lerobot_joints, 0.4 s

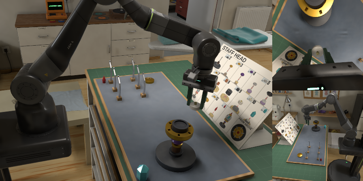R joints 13 45 64 0 71 122, 623 -200 1022, 0 0 -100, -71 71 0, 37. Torso joints 490. Base. Camera 146 -908 1539, 28 82 -50, 95 -30 4
{"j1.pos": 13.3, "j2.pos": 44.8, "j3.pos": 64.2, "j4.pos": 0.1, "j5.pos": 70.9, "j6.pos": 121.8, "grip.pos": 34, "t1.pos": 489.7, "forward.pos": 0.0, "left.pos": 0.0, "turn_left.pos": 0.0}

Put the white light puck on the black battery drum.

{"j1.pos": 21.6, "j2.pos": 38.0, "j3.pos": 69.4, "j4.pos": -0.1, "j5.pos": 72.6, "j6.pos": 113.6, "grip.pos": 0, "t1.pos": 489.7, "forward.pos": 0.0, "left.pos": 0.0, "turn_left.pos": 0.0}
